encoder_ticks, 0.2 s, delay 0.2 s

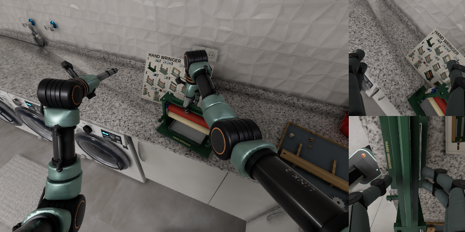R joints 60 -16 41 -8 -101 45, 663 -74 217, 1 0 -100, 85 -53 0, 47, tips 0 -32 146, 12 31 147, -12 31 147. L joints 22 11 122 4 -83 126, 633 288 384, 87 7 -49, 29 -87 40, 126, tips 0 75 145, 12 -74 147, -12 -74 147. Torso joints 898. Base. Head 0 49. Camera 133 1 757, 66 0 -75, 0 -100 0
2729,1862,2513,1953,897,2557,47,0,-32,146,12,31,147,-12,31,147,2294,2169,3438,2095,1105,3477,126,0,75,145,12,-74,147,-12,-74,147,898,0,0,2048,2048,2602

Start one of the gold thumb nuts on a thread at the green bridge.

2738,1863,2543,1954,859,2553,47,0,-33,146,12,31,147,-12,31,146,2294,2169,3439,2095,1105,3477,126,0,75,145,12,-74,147,-12,-74,147,898,0,0,2048,2047,2602
